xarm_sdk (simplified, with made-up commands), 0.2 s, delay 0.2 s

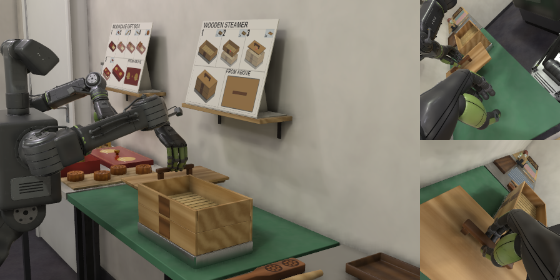R 514 -22 154, -1 -1 -100, 25 -97 1, 13, tips 16 33 124, 20 63 125, 4 60 125, -13 57 121, -27 58 109. L 370 294 213, 0 -1 -100, 1 100 -1, 28, tips 15 -26 124, 21 -68 126, 4 -69 125, -13 -69 122, -27 -70 110. Base. Camera -277 -1633 597, 49 85 -19, 87 -50 0
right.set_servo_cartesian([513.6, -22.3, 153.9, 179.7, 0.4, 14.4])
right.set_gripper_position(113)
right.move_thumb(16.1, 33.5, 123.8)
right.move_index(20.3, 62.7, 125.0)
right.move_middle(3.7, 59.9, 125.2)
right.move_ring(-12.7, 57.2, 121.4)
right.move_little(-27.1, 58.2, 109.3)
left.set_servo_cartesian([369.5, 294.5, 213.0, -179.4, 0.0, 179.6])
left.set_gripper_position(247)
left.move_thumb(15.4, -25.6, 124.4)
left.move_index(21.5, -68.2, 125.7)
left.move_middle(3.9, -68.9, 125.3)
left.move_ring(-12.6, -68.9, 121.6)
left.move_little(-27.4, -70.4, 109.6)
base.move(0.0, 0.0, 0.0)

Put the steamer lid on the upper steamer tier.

right.set_servo_cartesian([478.2, -30.1, 218.8, 179.6, 0.3, 16.5])
right.set_gripper_position(0)
right.move_thumb(15.0, 49.4, 117.8)
right.move_index(21.0, 54.4, 122.3)
right.move_middle(4.1, 53.8, 122.6)
right.move_ring(-12.0, 54.5, 120.1)
right.move_little(-27.2, 59.0, 109.4)
left.set_servo_cartesian([369.6, 294.6, 212.9, -179.4, 0.0, 179.6])
left.move_thumb(15.4, -25.7, 124.4)
left.move_index(22.2, -68.4, 125.8)
left.move_middle(4.1, -69.6, 125.8)
left.move_ring(-12.6, -68.7, 121.7)
left.move_little(-27.3, -70.6, 109.7)
base.move(0.0, 0.1, 0.0)
